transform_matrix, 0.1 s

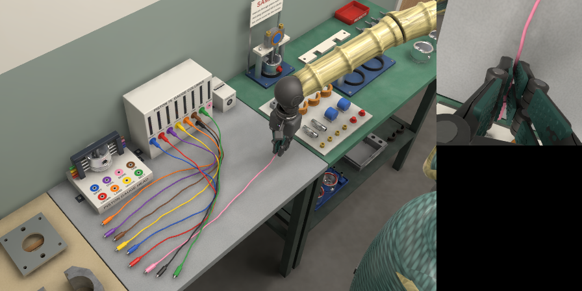R 580 -220 76, 0 -1 -100, 100 2 0, 6. Camera 131 654 1174, 41 -52 -75, -78 -63 0
matrix: -0.019 1.000 0.003 0.580 1.000 0.019 -0.006 -0.220 -0.006 0.003 -1.000 0.076; gripper: 0.006

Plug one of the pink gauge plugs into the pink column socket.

matrix: -0.346 0.938 0.004 0.615 0.938 0.346 -0.004 -0.216 -0.005 0.002 -1.000 0.118; gripper: 0.000
